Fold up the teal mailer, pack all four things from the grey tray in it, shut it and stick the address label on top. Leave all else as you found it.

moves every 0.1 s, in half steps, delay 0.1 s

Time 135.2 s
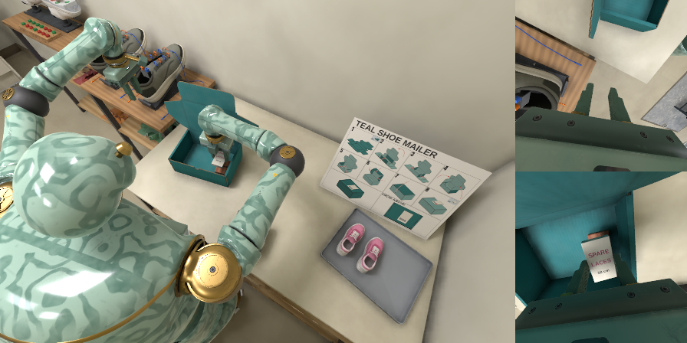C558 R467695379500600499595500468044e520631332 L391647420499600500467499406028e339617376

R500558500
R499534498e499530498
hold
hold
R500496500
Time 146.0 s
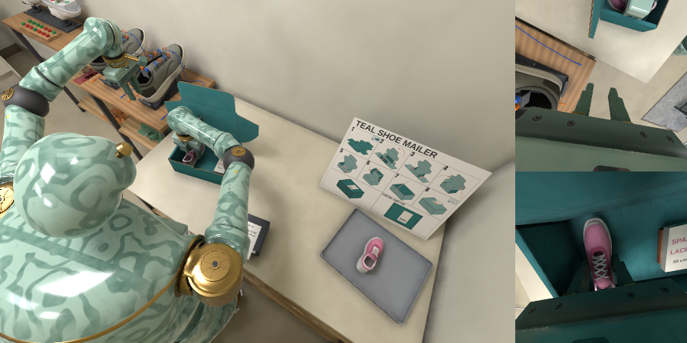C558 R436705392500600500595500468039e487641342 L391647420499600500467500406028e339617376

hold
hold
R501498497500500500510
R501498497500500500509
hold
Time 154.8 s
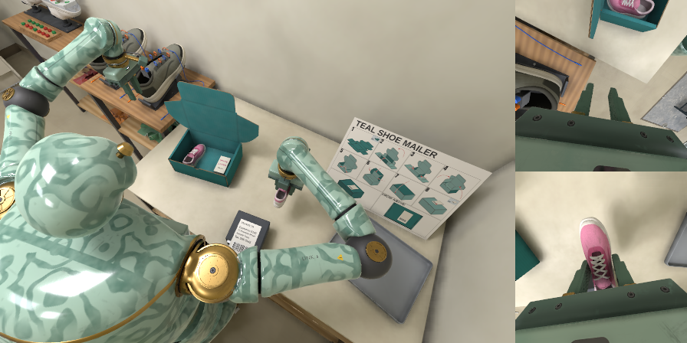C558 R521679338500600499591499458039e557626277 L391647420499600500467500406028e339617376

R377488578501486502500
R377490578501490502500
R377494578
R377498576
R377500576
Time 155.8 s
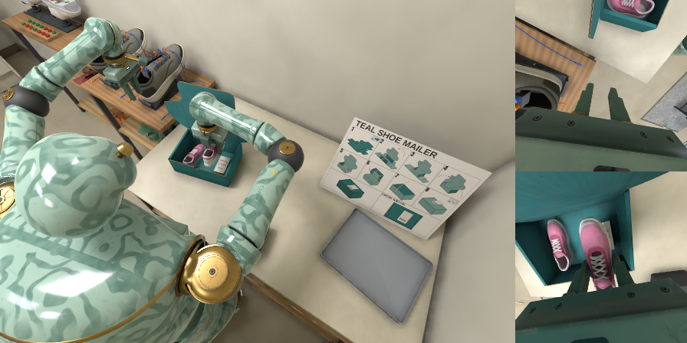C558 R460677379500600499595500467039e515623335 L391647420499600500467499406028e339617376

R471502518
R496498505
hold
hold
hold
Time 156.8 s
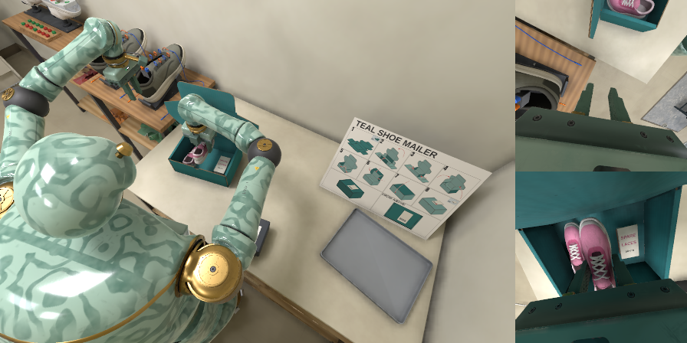C558 R451690386499600500595500467039e505632339 L391647420499600500467499406028e339617376

R500572500
R500560500
R500546500
R500524500
hold
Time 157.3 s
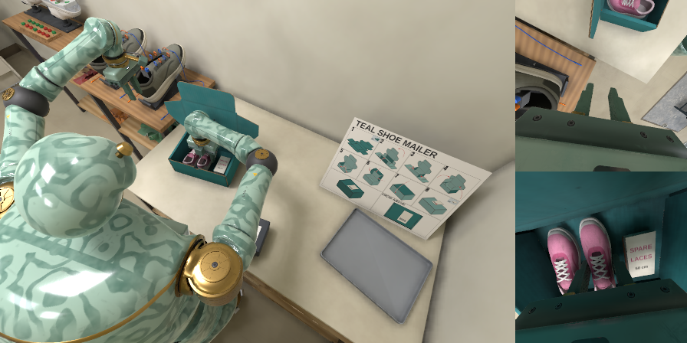C558 R451705387499600500595500467039e504641339 L391647420499600500467500406028e339617376

R499498498
hold
R501498497500500500510
R502498499500500500509
hold
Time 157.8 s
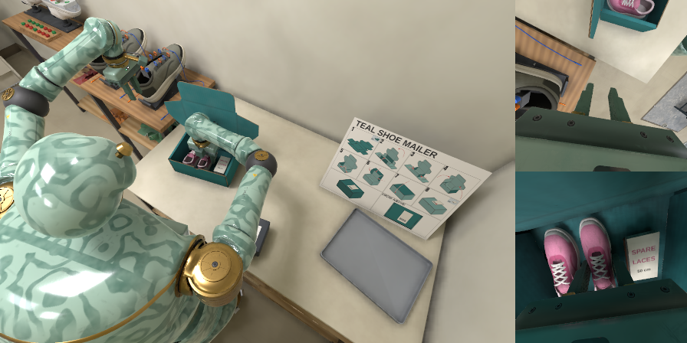C558 R451706386499600500595501467049e504641339 L391647420499600500467500406028e339617376

hold
R499490498
R499446498
R502398499
R507374496500494500500
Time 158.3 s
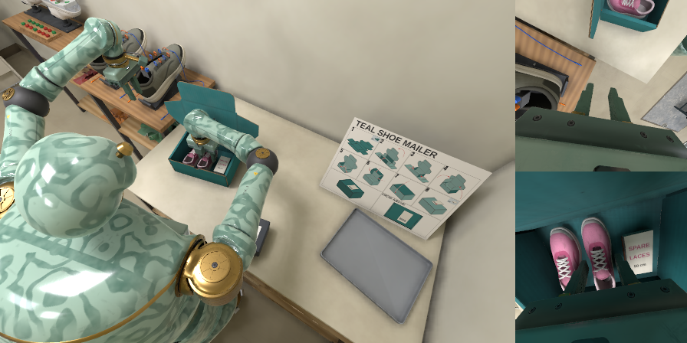C558 R451699387499600500595501467048e504639339 L391647420499600500467499406028e339617376

R518378491499484498482
R534400486497462499500
R549420481498442501500
R562438475498432501500
R570446472500428500500e559496470 L506498498
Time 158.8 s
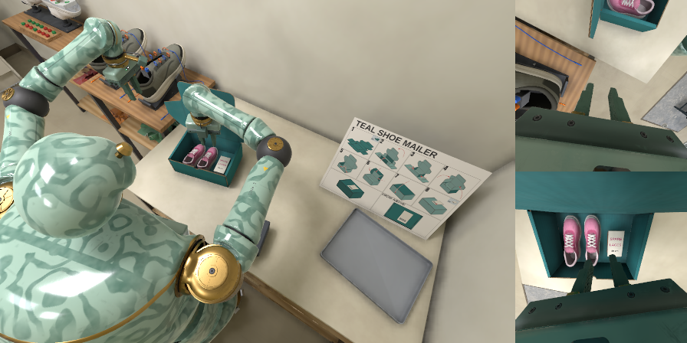C558 R459673383499600500600501498030e511623337 L391647420499600500467499406028e339617376

R573452470500428500500e558502468 L536498501
R573452470498428501500e554500466 L569500504498500501500
R575452473498428501500 L588502504
R577452479498428501500 L589502502497500499500
R577452494500430500500 L587500502497500499500
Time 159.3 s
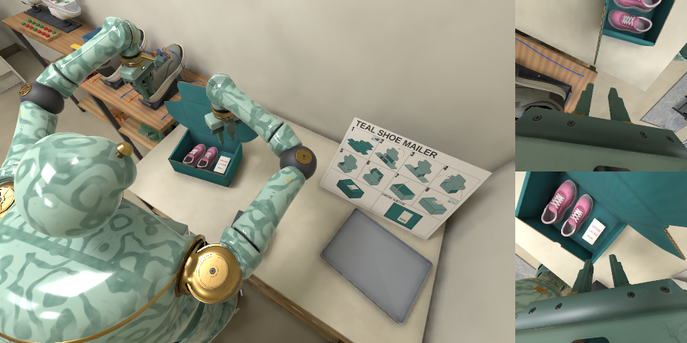C558 R478660377498600499581502558030e526622328 L405648421499600498467498406028e349616379

R576454511500430500500 L579500502
R575458528499430498500e505476492 L553500502
R568462544499436498500e491462501 L522500500500500500500
R546472568500460500500e465468523
R524486582
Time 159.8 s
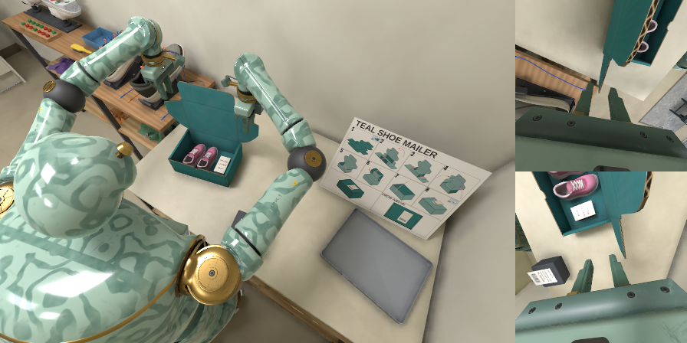C558 R496649383498600497535504594030e530617324 L419648421499600497467496406028e365614380

R508498561
R503500527
R500500504 L501496497
hold
hold
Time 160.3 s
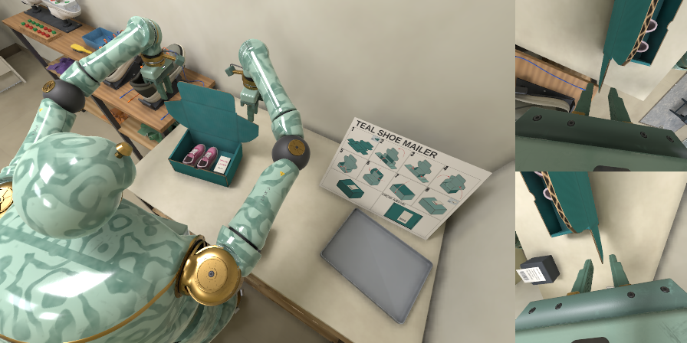C558 R498648394498600497533504594030e521615331 L419648421499600497467497406028e365614380

hold
R500522496502500499500 L498522497
R498546494 L498546494502502499500
R498560494 L500562496
R498554497502500499500 L500556496502500499500
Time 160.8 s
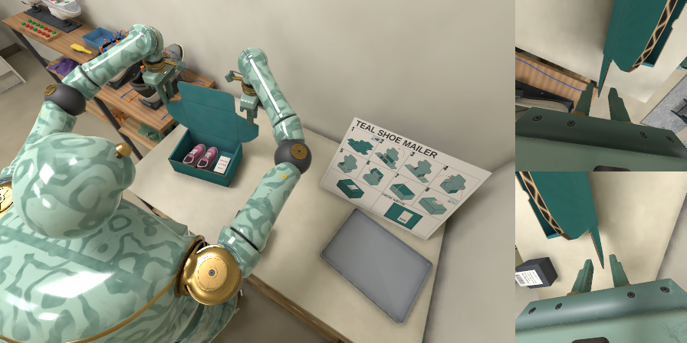C558 R498655393499600497533503594030e522619330 L419654421499600497466497406028e364618381

R500534496 L500534496
R498512497500500500470 L498510497500500500472
L499498498500500500500
R499498498
hold
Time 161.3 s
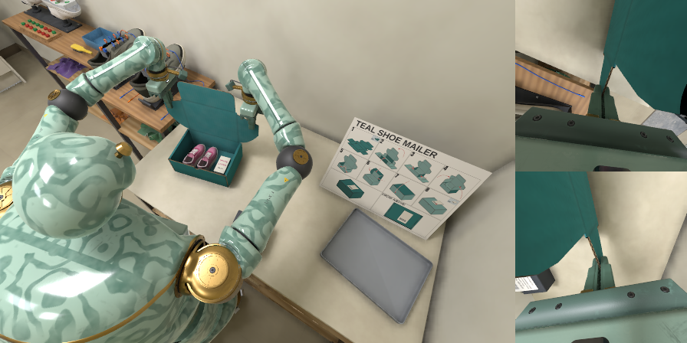C558 R498661393499600498533503595002e524624330 L419660421499600498466498406002e362623381

R500498496502504499500 L500498496500496500500
R494498487502526499500 L496498483503474501500
R489496476503550498500 L493498471503450501500
R482496471503564498500 L496498464503438501500
R479496471502566499500 L498498463502436499500
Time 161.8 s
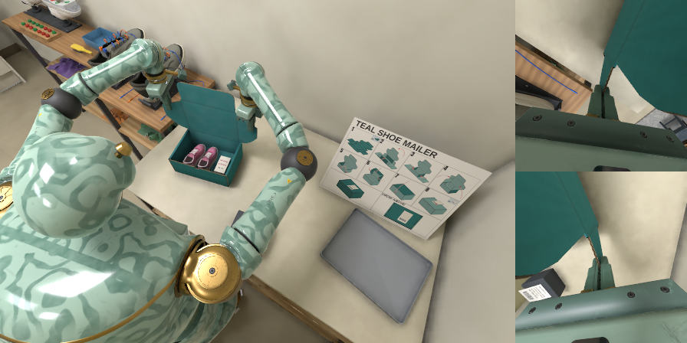C558 R496661389500600500554500584002e526623328 L418660417500600500489500401002e358622381

R476496473503566501500 L502500463502434499500e479486497
R473498477503566501500 L505500463502434499500
R471498481503566501500 L509500466502434499500
R469498484503564501500 L512500466502436499500
R467498485504564502500 L516500469501436497500
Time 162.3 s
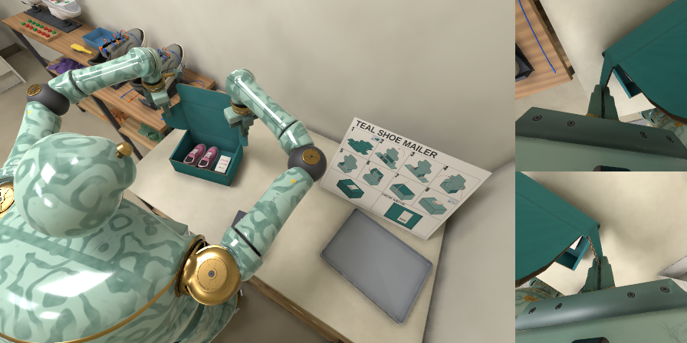C558 R490661383501600502592498540002e530617324 L419660408501600503546502411002e352617380

R466498488504564502500 L519502471501436497500
R467498493504564502500 L522500474501436497500
R466498498505564504500e487482506 L523502476501436497500
R465500501505564504500e485484507 L525502479502436496500
R468500502508560505500 L526502481504440495500
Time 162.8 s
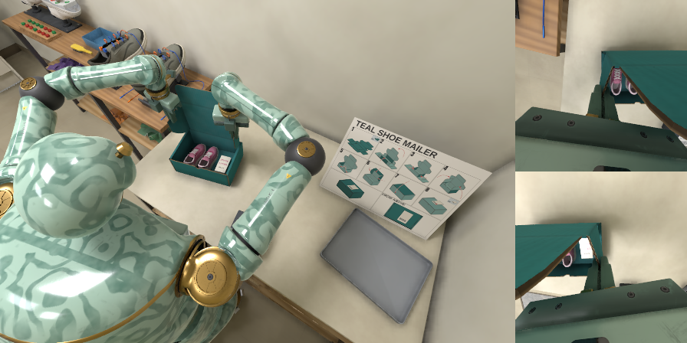C558 R482662381502600505598499482002e528611325 L424661402502600505588501452002e353611379

R477506491519536500500 L512510478513462491500
R486514478529510493500 L496518472526488488500
R490520469534498490500 L487524468533502488500
R491524470535496487500 L486528471536504489500
R492526472535496487500 L488530474534504490500
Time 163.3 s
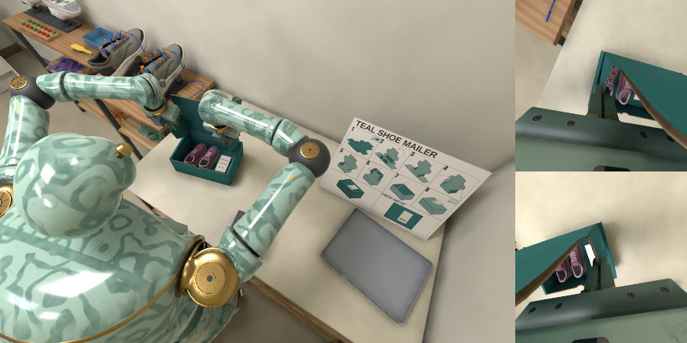C558 R477666377509596526593501462002e529608322 L425665396509596526596499471002e349609377

R493528474533496488500 L488532474534504490500
R492530477533496488500 L488534477534504490500
R493528478531498490500 L490532480531504490500
R494516487519498493500 L494520487519502493500
R497504495
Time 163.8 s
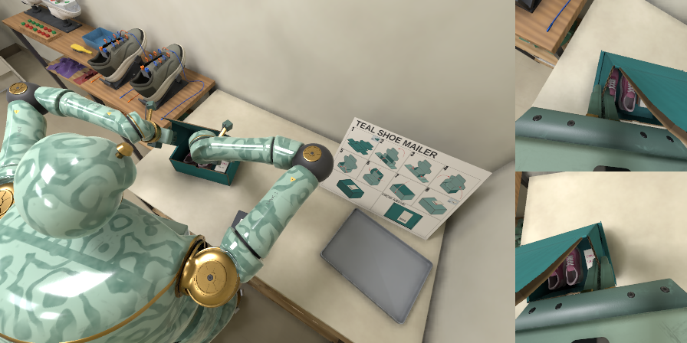C558 R476673371519583553594501465002e532611321 L423672390519582554595499468002e343614377

R499500498
hold
L500502500500500500513
hold
hold
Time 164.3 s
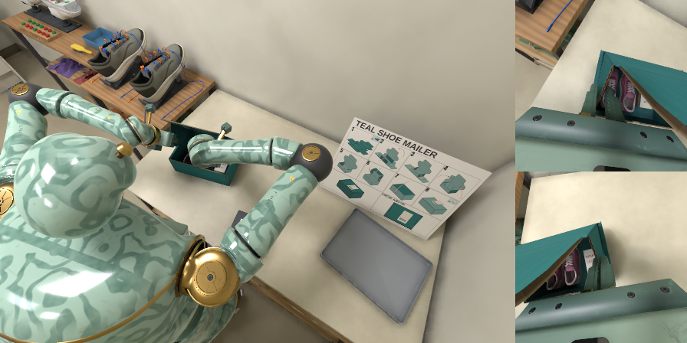C558 R475674371519582553594501466002e531612322 L423673390519582554595499468015e343615377

hold
L500494496
L494472483
L486452471496500498519
L474458481483498487500
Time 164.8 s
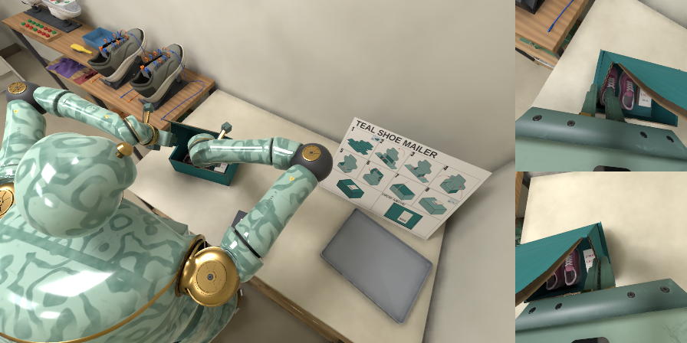C558 R475674371519583553594501466002e532612321 L422670388519582554595499468015e343613377

L464482499466494477500
L463496509454490468500
L471498507448490462500
L477496501445490462500
L478492502445488462500
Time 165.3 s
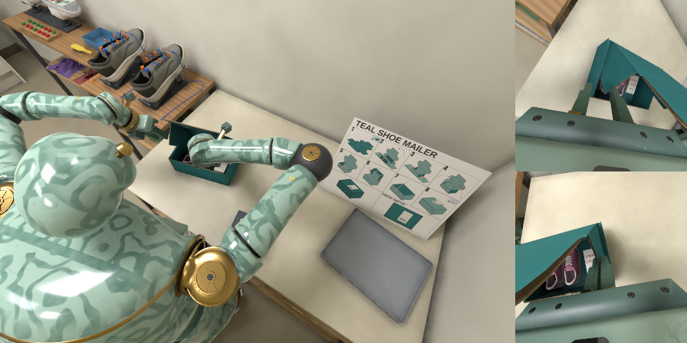C558 R475674371519583553594501466002e531612321 L414666387538589525592466481034e323617369

L479486504445488459500
L481480503445488459500
L483472504446490461500
L489464502446490461500
L494460502444490460500
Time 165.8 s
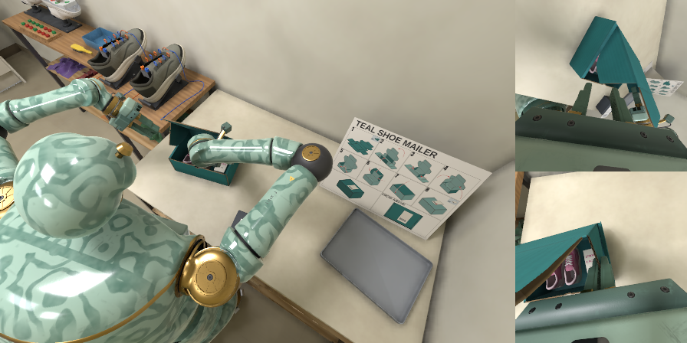C558 R475674371519582553594501466002e531612321 L409661388567573489574434514034e310626359

L497458502445490462500
L501462502455492467500
L503470498465494475500e500544496
L503474498470496479500e505574497
L504476500467494478500e514598496
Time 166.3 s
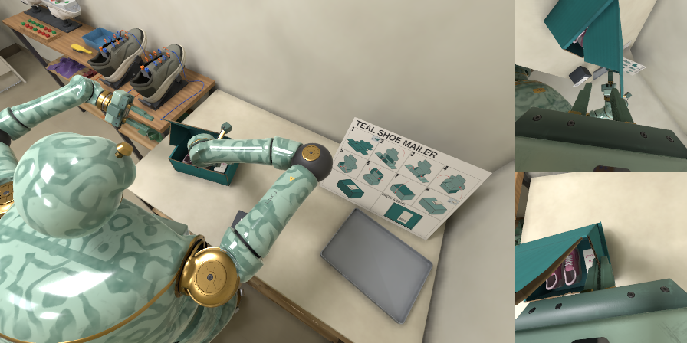C558 R475674371519583553594501466002e531612321 L409652389586542470551429548034e308632357

L512470500461492473500e526614493
L521466499455492467500e537618488
L536470496455492467500e548606490
L547478496461492473500e551588494
L537486495475496483500e537558495
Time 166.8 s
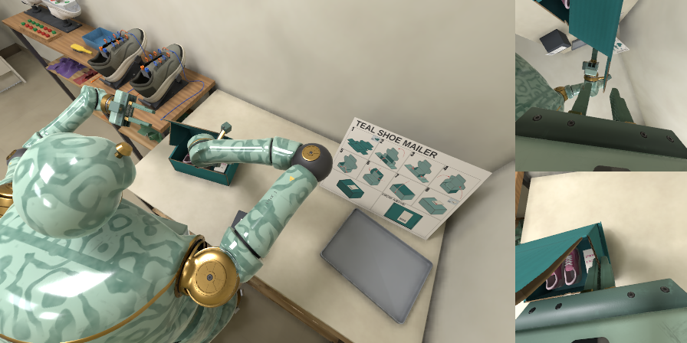C558 R475674371519583553594501466002e531612321 L416644389595505468529443577034e318663355

Le521530496
L503496498
R500498500503500501500
hold
hold
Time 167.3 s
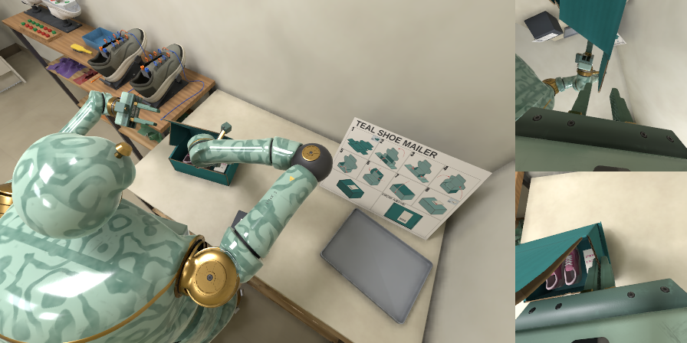C558 R475674371519583553594501466002e531612321 L418643389595500468527445579034e320667354

L519500493502500499490e517516504
L537500488e535528506
L549500488502502499500e540526510
L546498487e534514512
R499498498 L530500491503500501500
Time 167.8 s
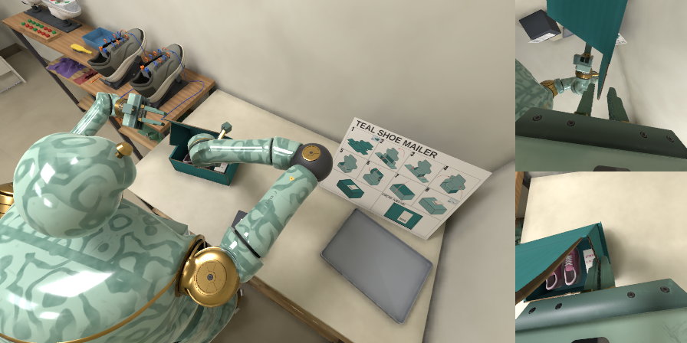C558 R476674371519582553594501466002e531612321 L425644387595500467527444578024e326671356

L511498495502500499476
hold
L499498498500500500500
hold
R499500498501500502513
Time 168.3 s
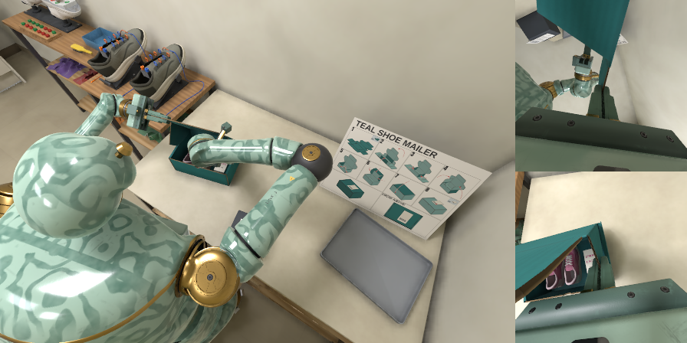C558 R475674371519582554594501466002e531612321 L428644386595500467527444578002e328672357

hold
L499500498
R500498500
R500494496
R495472482
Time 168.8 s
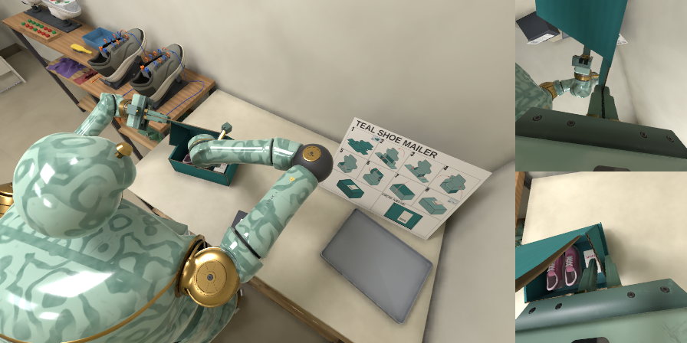C558 R475673371518582554594501466015e532612321 L428644386595500468527443578002e328672357

R497452466
R535458461
R578476467499496498500
R590478474491478496500
R573466480483456492500 L501500497503500498500
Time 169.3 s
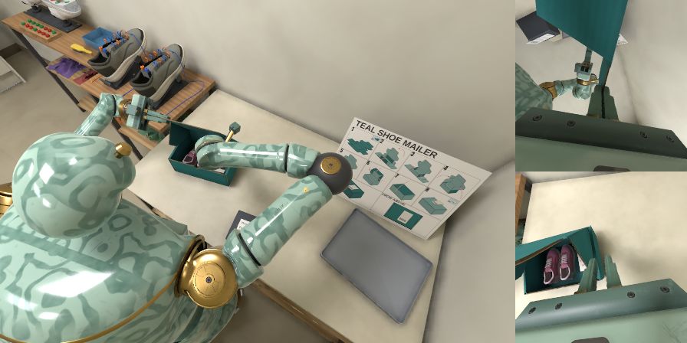C558 R485666363517583554595501469015e539608312 L428644386595500468527443578002e328672357

R539444494477444491500 L494510487527500490500
R510430505476440489540 L491522475555500482500
R486426516475440490540 L489530471569502478500
R472432520475440490540 L491532475572502475500
R453452527475440490527 L493534478574502474500
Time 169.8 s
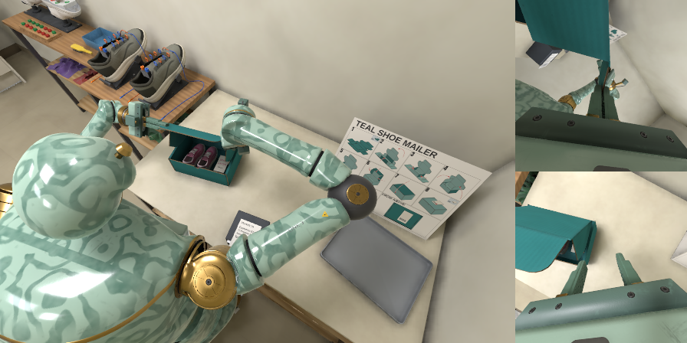C558 R490650364499592539598493519063e547607298 L426648382595501468518416551002e329677352

R438476530477440491500 L494538480573500473500e529550460
R429500533477440491500 L496538486573500473500e535550461
R428514532476440492500 L496538490572500475500e537544465
R427520530476440492500 L498538494572502475500
R430520528477440491500 L499538498572500475500
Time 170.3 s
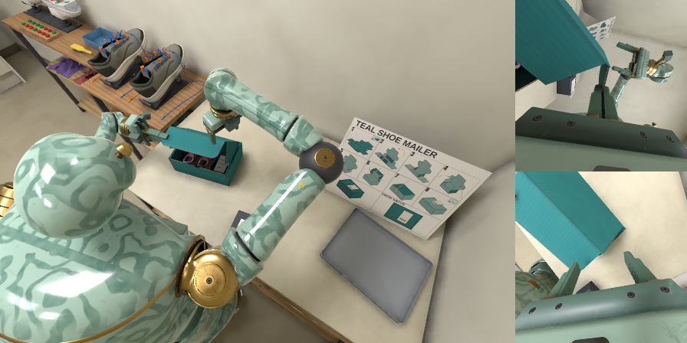C558 R474647372491599514573497569080e534603316 L425658378595500468497401490002e335689342

R430522528477440491500 L501536502572500475500
R430524528479444492500 L502536506572500475500e545528478
R424526529484458494500 L504534510572500475500e550524482
R424526529491476496500 L505528511566500477500e546518487
R447518522497490499500 L503516508542500485500
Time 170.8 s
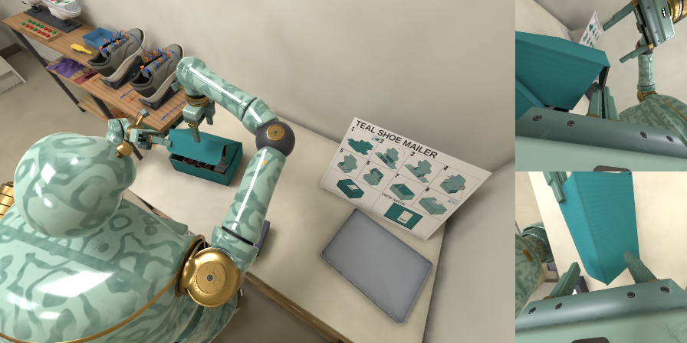C558 R455653380496600492534509594080e511607334 L425667379594501467477429433002e346696337

R478508510500496500500 L502506503517498494500
L502500499503498498500
hold
hold
hold
R500526496
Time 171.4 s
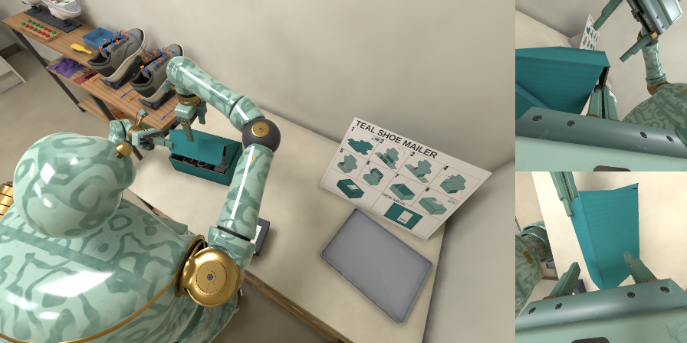C558 R450655382497600491531510595080e503609338 L426669380595501468475439425002e350697336

R500554496500502500500
R500568496500504500500e513552506
R500562496 L500498500
R500538496
R501514497 L499498498502500499510
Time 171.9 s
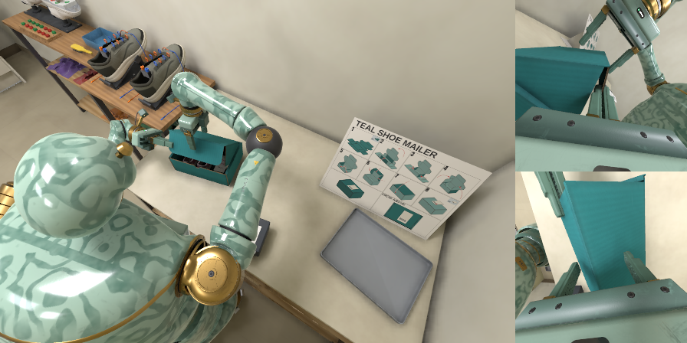C558 R450667382497600491533509594080e505617339 L426669380595501468475439425002e349697336

L500496496
L492494495
R500500500502500499500 L460496509
L434500523496500500500
L451512527474500512500
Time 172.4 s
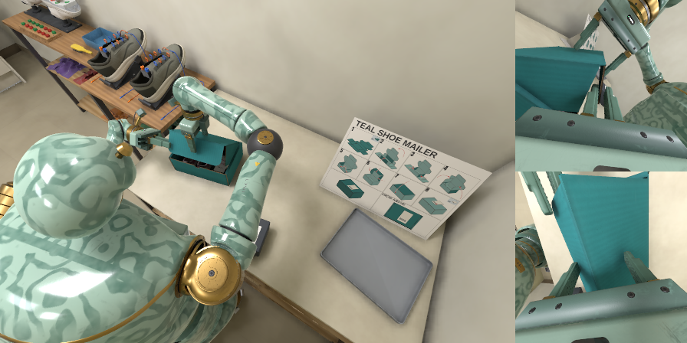C558 R450669381497600491533510594081e505619339 L422668380595500468474440424012e347697336

L486522523452498521500e472482516
L507528522441498526503e482484516
L511530521437498528500e484482520
L508532521438498530500
L509532518440498529500
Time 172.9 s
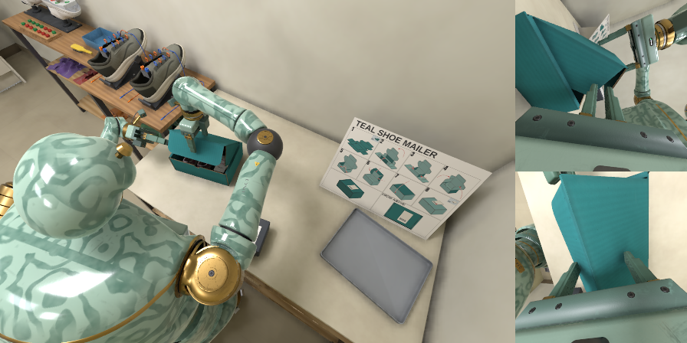C558 R450669381497600491533509594081e505618339 L418675387594505468491409460015e338690341

L513532509445496525500
L517534501452496521500
L512528497473498513500
L504520500
hold
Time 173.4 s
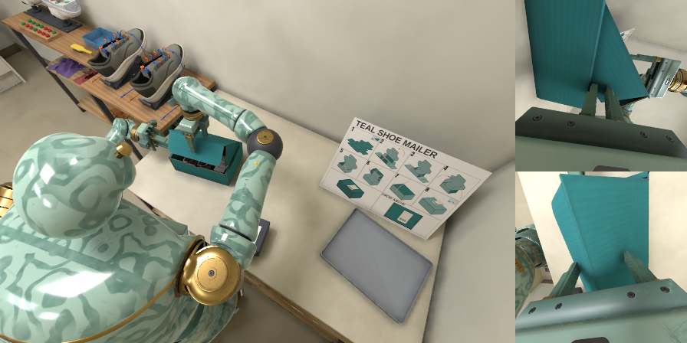C558 R450669381497600491533509594081e505618339 L421683389594509467508400497015e336688343

L499506498500500500500
hold
hold
hold
L499508498
R501504502 L499510498
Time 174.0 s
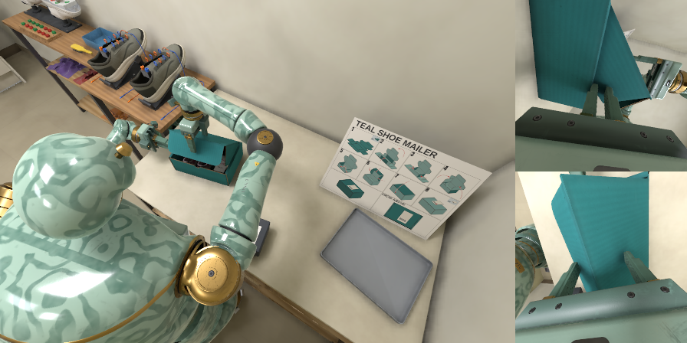C558 R450669381497600491533509594081e505618339 L421683389594508467507400498013e336689343

R504516507
R508528512504500500500
R508536512510498496500
R505538508516498495500
R502538503522500490500
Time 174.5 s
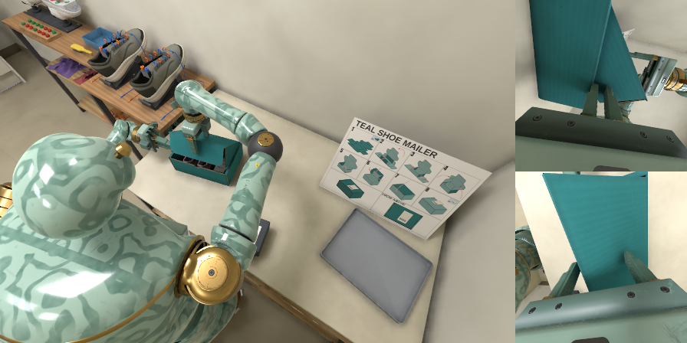C558 R451674383497600494533507594081e506622339 L421683389594507467507400498012e336689343

R502536499529500489500
R498532494533500488500
R496528490531500490500
R497518492520500494497
R500508496508500497508
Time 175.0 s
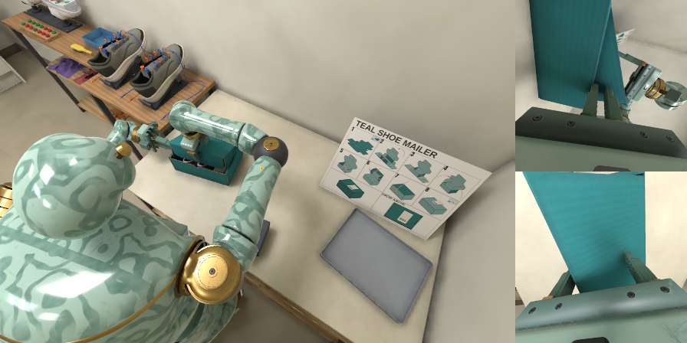C558 R451682382507598518532480593081e510625338 L421683389594507467507400498012e336689343

R499502498500500500500
hold
hold
hold
R495504489490500504514
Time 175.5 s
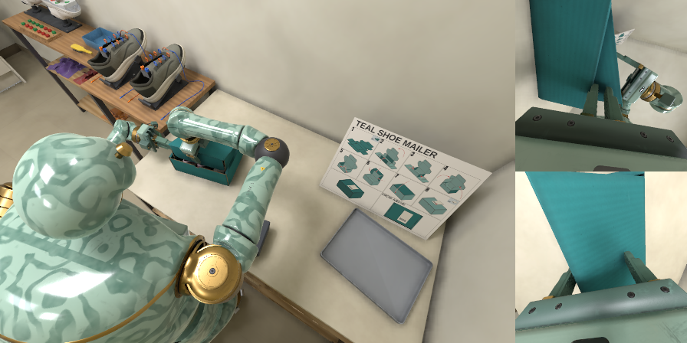C558 R451683381508597522532476592081e510625337 L421683389594507467507400498012e336689343

R490508480481500507525
R490512480479500508500
R491514482483500506500 L499506498
R493518485 L492494503
R496522490494498502500 L481482507504502507500
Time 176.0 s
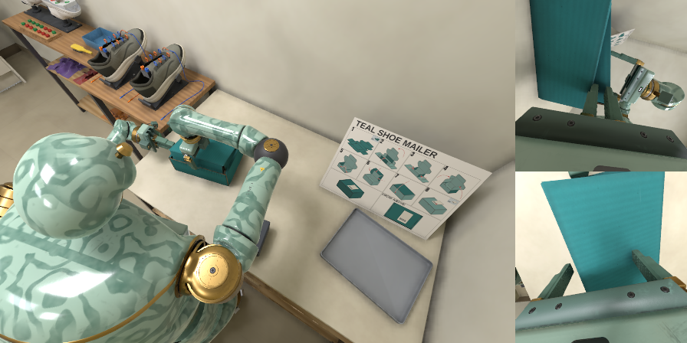C558 R449685378503599510533490594107e510626338 L421683389594507467507400498013e336689343

R497524495 L462474515517506515500
R498522497 L452472521531510523509
R499514498 L452476526542514533500e475444547
R499504498 L462482529549518540500
R499488498 L472482534553518542500
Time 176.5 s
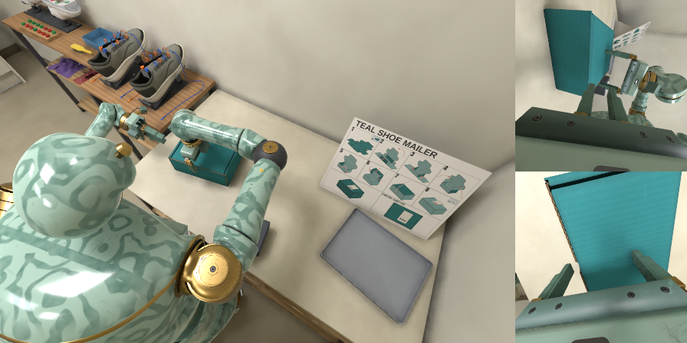C558 R449689377503600509532491594106e509629338 L411677394587533464525407474024e330680350

R499474498 L475480539553518542500
R500464500 L479478542553518542500
R502466499 L481480541549518540500
R502478499 L488486526532512525500
hold
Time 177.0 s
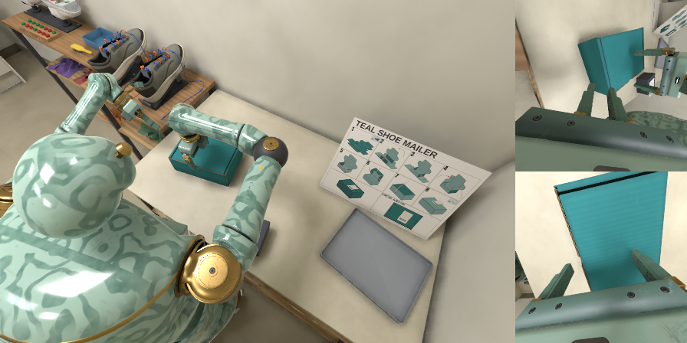C558 R449682377503600508532491594106e509625338 L405672404562575477545442432024e330663364

hold
hold
hold
hold
R499494498 L500496500
R499484498e498482497 L499486498e490474499
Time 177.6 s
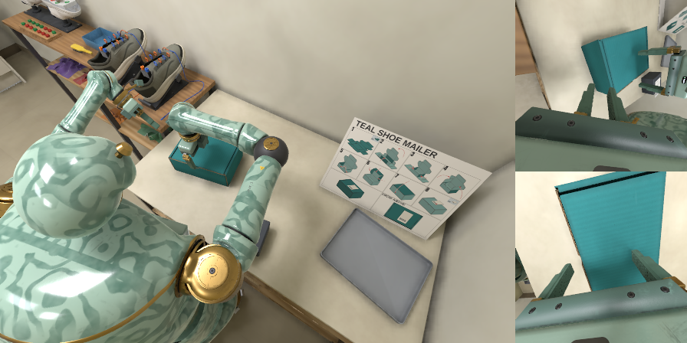C558 R449682377503600508532492594106e509625338 L405672405561576479546444431024e331662365

R499472498e495464492 L501472497e482448497
R499458498502500499500e493450485 L498458497503500501500e482430495
R499450498e492444484 L498448497e488426493
R501442497e492438484 L499440498e491424494
R501448497e493446485 L501448497e496434493
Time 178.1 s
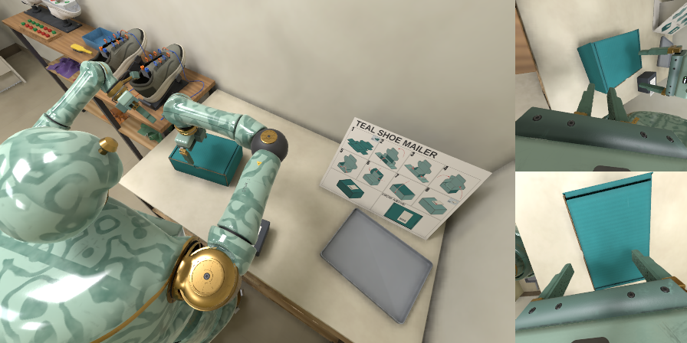C558 R448672377503600509532491594106e508615335 L405662405561576479546444430024e328648364

R500454500e493452485 L500456500e499444491
R500458500e491456487 L500458500e502448492
R499460498e491458487 L500460500e502450492
R499460498e492460488 L501458497e502450492
R499460498e492460488 L500458500e502450492
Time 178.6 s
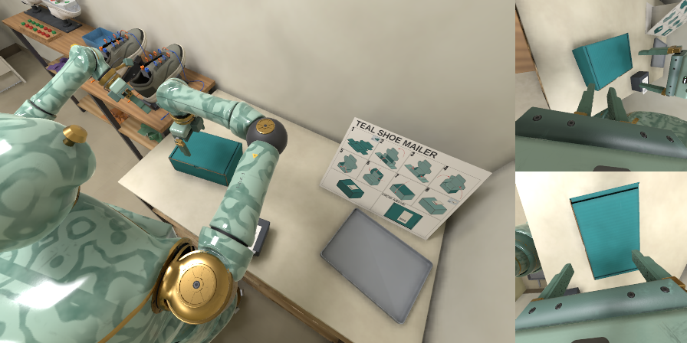C558 R448659376503600508532491594106e505600331 L405649404561576479546444430024e328630362

R500460500e494460487 L500460500e502450492
R502458499e494458487 L500458500e502450492
R502458499e494460487 L499458498e503450493
R500458500e494460490 L499460498e503452493
R500462500e494462490 L500462500e503454493
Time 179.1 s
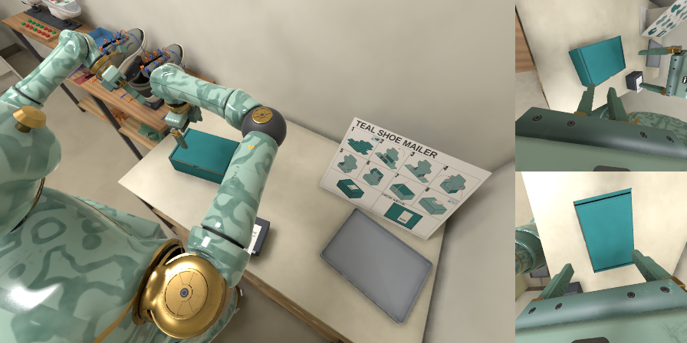C558 R449650377503600508532491594106e503591329 L405640405561576479546444431024e328620361

R499464498e494464490 L500462500e504454495
R499464498e495466492 L502464499e506454494
R500468500e492468491 L502470499e505456492
R500482500e496480493 L500482500e504470495
Le501486497
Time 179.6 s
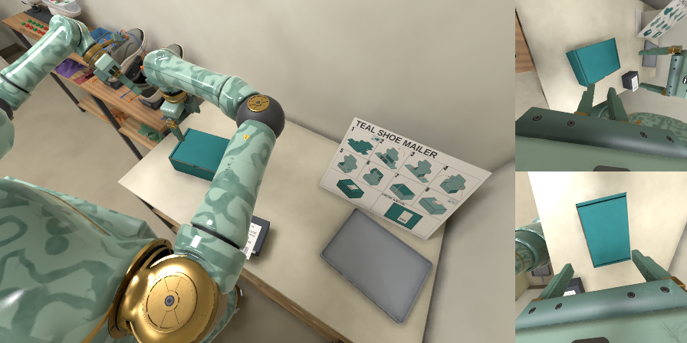C558 R449641377503600508532491594106e501582326 L405631405561576479546444430024e330608359

hold
hold
hold
hold
R529524475523496499460
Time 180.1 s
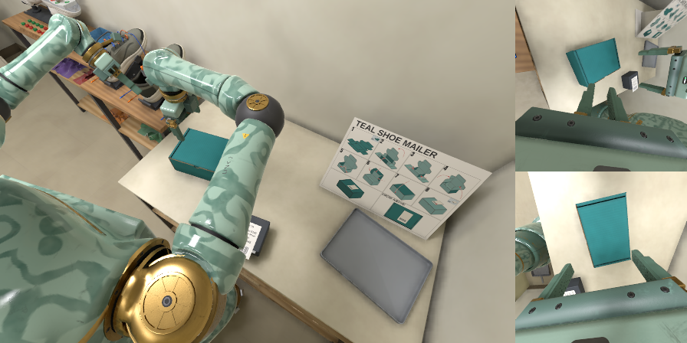C558 R448641377503600508532491594106e501581326 L405631405561576479546444430024e330606359

R554550451547492496460
R569562433559490496460e623552433
R565560430559488496460
R561560432558488494466
R560558434558488494500 L502502499500502500506
